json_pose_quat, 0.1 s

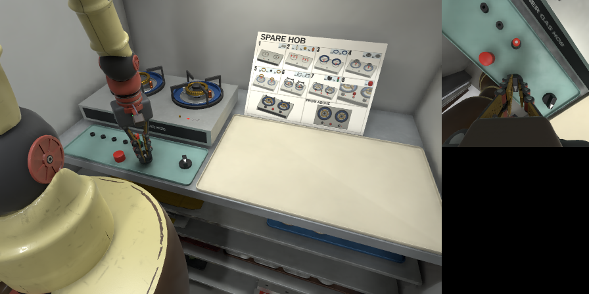R 392 62 858, -1 0 -100, 68 -73 0, 12. Base. Camera -120 -295 1381, 73 17 -66, 22 -98 -1
{"arm": {"position": [0.392, 0.062, 0.858], "rotation": [0.000, -0.930, -0.367, 0.005], "gripper": 0.012}, "base": [0.000, 0.000, 0.000]}

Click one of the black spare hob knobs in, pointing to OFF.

{"arm": {"position": [0.392, 0.062, 0.865], "gripper": 0.000}}
